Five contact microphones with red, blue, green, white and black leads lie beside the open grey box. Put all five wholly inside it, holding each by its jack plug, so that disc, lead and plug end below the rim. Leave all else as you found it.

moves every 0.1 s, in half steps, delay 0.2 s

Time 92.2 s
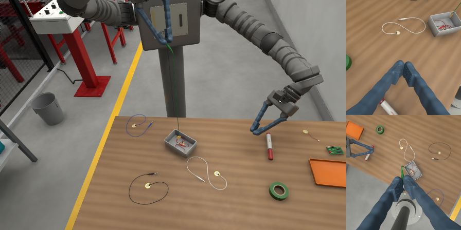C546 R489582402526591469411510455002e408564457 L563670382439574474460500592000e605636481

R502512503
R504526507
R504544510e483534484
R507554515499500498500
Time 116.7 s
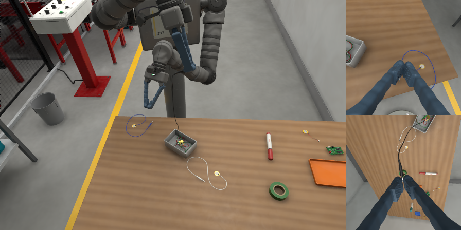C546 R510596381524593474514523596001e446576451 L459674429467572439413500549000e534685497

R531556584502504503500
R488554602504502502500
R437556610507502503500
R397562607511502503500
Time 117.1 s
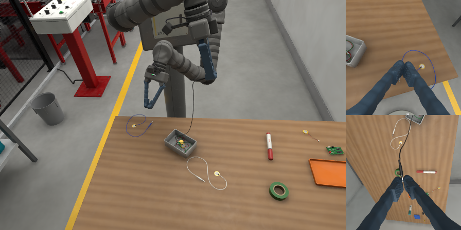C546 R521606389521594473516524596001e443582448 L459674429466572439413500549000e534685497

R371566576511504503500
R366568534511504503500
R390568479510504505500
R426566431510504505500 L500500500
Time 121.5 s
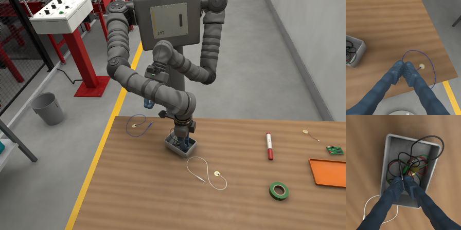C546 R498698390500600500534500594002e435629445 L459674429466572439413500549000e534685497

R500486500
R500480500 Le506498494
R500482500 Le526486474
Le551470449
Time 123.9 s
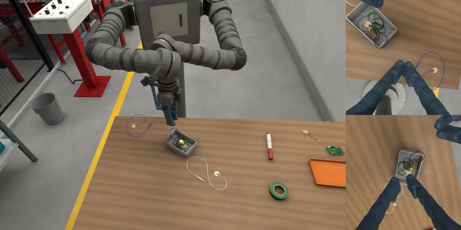C546 R482656395500600499534501594014e412605444 L476669421489595471401490504000e559634460

R388552532 L541558479524470490500e487502498
R425572523 L528564485516480492500e489524505
R455568514 L518556491508488495500
R476546508 L510550494
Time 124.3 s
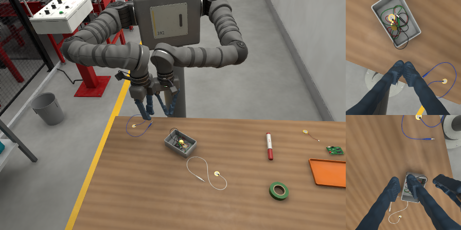C546 R461659400500600499534501594014e392609449 L484675417500599487402498482000e557631459

R489524502 L504554500
L502558499
R500504500 L500552500
L502536492
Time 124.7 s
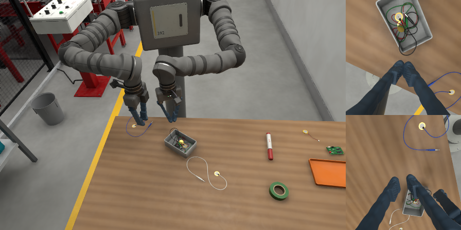C546 R457666402500600500534500594014e390612451 L486683416502599490403500478000e557635460

L504520483
L508508467
L509502454e483504499
L511500446e478500499
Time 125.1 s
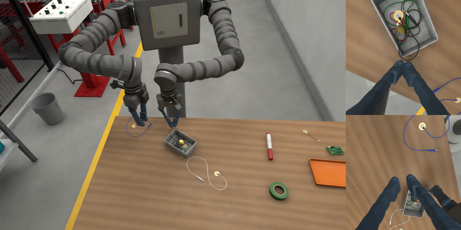C546 R457666402500600500534500594014e390612451 L486690414502599490403500478000e556640462

L512500443e477498498
L515504444e477496498
L515510444
L513516449
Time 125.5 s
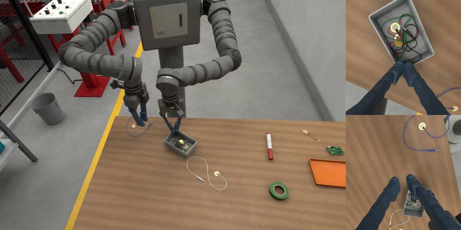C546 R457666402500600500534500594014e390612451 L488690406502600490402500478000e552639461

L513520457
L509512469
L506494482
L503466493
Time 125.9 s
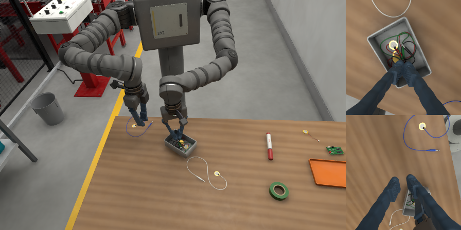C546 R457666402500600500534500594014e390612451 L490693398502600491402500478000e549639461

L501436497
L502432499
L502450499
hold
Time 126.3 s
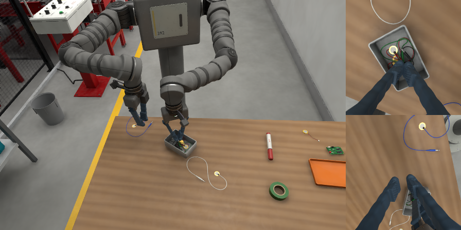C546 R457666402500600500534500594014e390612451 L491689396502599490402500478000e549637460

hold
hold
hold
R501498509503496493486 L507498515502504499514
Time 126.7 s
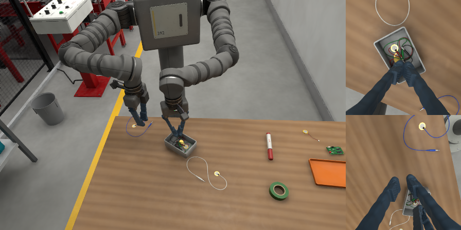C546 R457666402500600500534500594014e390612451 L491683396502599490402500478000e549633459

R502498518508492486500 L516496533502510499500
R503496538515484472500 L525494567503522498500
R505494553521478458500 L524490598506536499500
R503490566526472446500 L502488624510550496500e563512510
R505490572526470439500 L470488634512560497500e532508506
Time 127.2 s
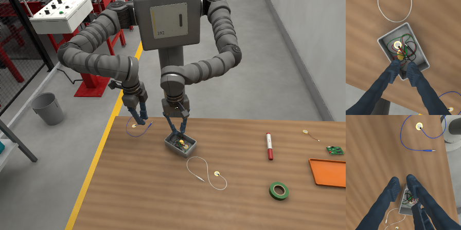C546 R457666405509599505528493596009e385616453 L493682402502599490401500485014e558635460

R504500575525468435500 L437492633512566497500e494506501
R505520572523470434500 L416498626513568499500e465506496
R504560563516476443500 L398516606512562500500e435518498
R502596548512484455500 L389536583511554498500e412532503
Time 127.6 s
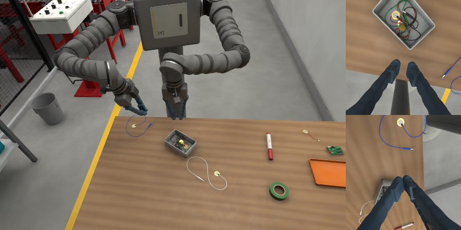C546 R458665417538590523506473596000e374626461 L489680423501600494402502517014e561636461

R501618532508490471500 L391554552509538499500e401546512
R501616521504494483500 L402562524504524500500e403550518
R500592512502498492500 L426554506503512501500e423544520
R501564506 L450540498
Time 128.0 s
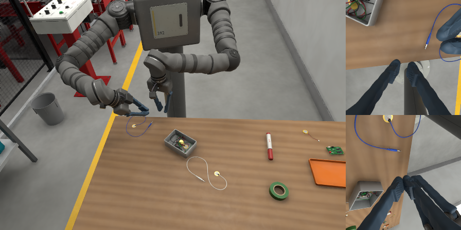C546 R458680425556576533489467594000e370639469 L471686436501600499411501545014e546642462

R499534503 L473522498
R501516502500500500500 L487510498
hold
hold
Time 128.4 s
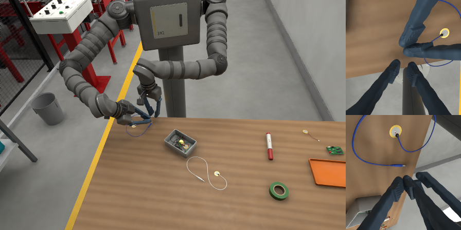C546 R458690426558574534487467593000e370643470 L463692436501600500412500548014e539646464

hold
hold
R500508500 L498510497
R500516500 L494520494
R500524500 L490528492
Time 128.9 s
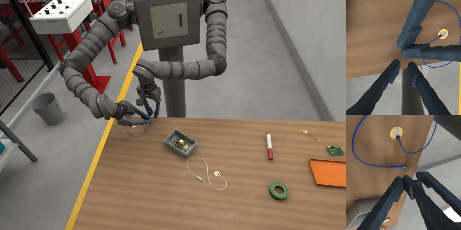C546 R458691426557574534487467593000e370643470 L463692436500600500412500548014e539646464

R500528500 L490530492500502500500
R500528500 L493530493
R500528500 L497530495
R500526500 L498528497
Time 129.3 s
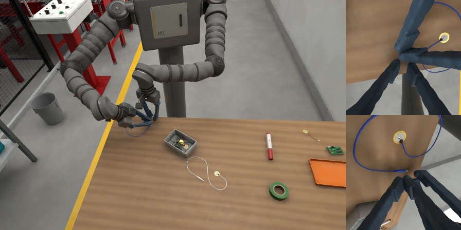C546 R458695426557574534487467593000e371644471 L461697434500600500413500549014e536649466

R500524500 L499524498
R500518500
hold
hold
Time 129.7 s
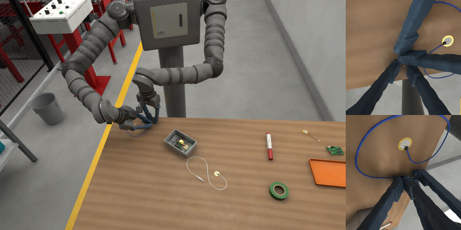C546 R459698426558574534487467593000e371645471 L461701434500600500413500549014e536651467

hold
L500506500500500500493
L500506500500500500493
L500506500500500500493
hold
L500506500500500500491
R498510501
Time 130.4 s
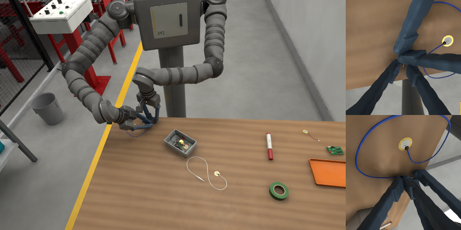C546 R459698426558574534487467593000e371645471 L461701434500600500413500549004e536652467

hold
hold
hold
hold
